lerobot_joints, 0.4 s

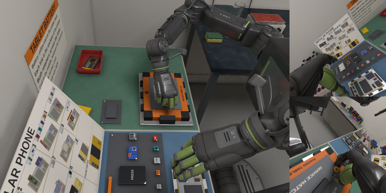R joints 98 36 -101 96 128 -63 -62, 425 -60 42, 0 0 -100, -35 94 0, 26, tips 15 26 124, 24 67 126, 6 67 125, -10 40 66, -22 40 59. L joints 114 70 -72 118 88 -96 47, 409 296 248, 0 0 -100, -100 0 0, 96, tips 15 12 123, 21 -106 124, 4 -106 125, -13 -107 122, -28 -104 102. Torso joints 336. Base. Camera 575 534 710, -7 -68 -73, -100 3 7
{"right_j1.pos": 98.1, "right_j2.pos": 36.4, "right_j3.pos": -100.7, "right_j4.pos": 95.9, "right_j5.pos": 128.3, "right_j6.pos": -62.6, "right_j7.pos": -61.7, "right_grip.pos": 27, "right_thumb_x.pos": 15.0, "right_thumb_y.pos": 26.3, "right_thumb_z.pos": 124.4, "right_index_x.pos": 23.5, "right_index_y.pos": 67.2, "right_index_z.pos": 125.5, "right_middle_x.pos": 6.1, "right_middle_y.pos": 67.0, "right_middle_z.pos": 124.8, "right_ring_x.pos": -10.0, "right_ring_y.pos": 40.2, "right_ring_z.pos": 65.9, "right_little_x.pos": -21.6, "right_little_y.pos": 39.6, "right_little_z.pos": 59.1, "left_j1.pos": 113.5, "left_j2.pos": 70.1, "left_j3.pos": -72.3, "left_j4.pos": 118.1, "left_j5.pos": 88.4, "left_j6.pos": -96.4, "left_j7.pos": 47.3, "left_grip.pos": 100, "left_thumb_x.pos": 15.1, "left_thumb_y.pos": 12.0, "left_thumb_z.pos": 123.1, "left_index_x.pos": 21.1, "left_index_y.pos": -105.7, "left_index_z.pos": 124.2, "left_middle_x.pos": 4.0, "left_middle_y.pos": -106.2, "left_middle_z.pos": 125.3, "left_ring_x.pos": -12.5, "left_ring_y.pos": -106.9, "left_ring_z.pos": 121.5, "left_little_x.pos": -28.1, "left_little_y.pos": -104.4, "left_little_z.pos": 102.2, "t1.pos": 336.2, "forward.pos": 0.0, "left.pos": 0.0, "turn_left.pos": 0.0}

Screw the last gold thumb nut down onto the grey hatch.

{"right_j1.pos": 93.7, "right_j2.pos": 20.5, "right_j3.pos": -95.8, "right_j4.pos": 76.5, "right_j5.pos": 130.1, "right_j6.pos": -96.0, "right_j7.pos": -104.3, "right_grip.pos": 27, "right_thumb_x.pos": 14.7, "right_thumb_y.pos": 26.1, "right_thumb_z.pos": 124.4, "right_index_x.pos": 23.5, "right_index_y.pos": 67.0, "right_index_z.pos": 125.5, "right_middle_x.pos": 6.1, "right_middle_y.pos": 66.9, "right_middle_z.pos": 124.8, "right_ring_x.pos": -10.1, "right_ring_y.pos": 40.0, "right_ring_z.pos": 65.1, "right_little_x.pos": -21.8, "right_little_y.pos": 39.7, "right_little_z.pos": 58.6, "left_j1.pos": 113.2, "left_j2.pos": 70.4, "left_j3.pos": -72.4, "left_j4.pos": 118.6, "left_j5.pos": 88.2, "left_j6.pos": -96.1, "left_j7.pos": 47.5, "left_grip.pos": 100, "left_thumb_x.pos": 15.1, "left_thumb_y.pos": 12.0, "left_thumb_z.pos": 123.1, "left_index_x.pos": 21.1, "left_index_y.pos": -105.6, "left_index_z.pos": 124.2, "left_middle_x.pos": 4.0, "left_middle_y.pos": -106.2, "left_middle_z.pos": 125.3, "left_ring_x.pos": -12.5, "left_ring_y.pos": -106.9, "left_ring_z.pos": 121.5, "left_little_x.pos": -28.1, "left_little_y.pos": -104.4, "left_little_z.pos": 102.2, "t1.pos": 339.1, "forward.pos": 0.1, "left.pos": -0.1, "turn_left.pos": 0.0}
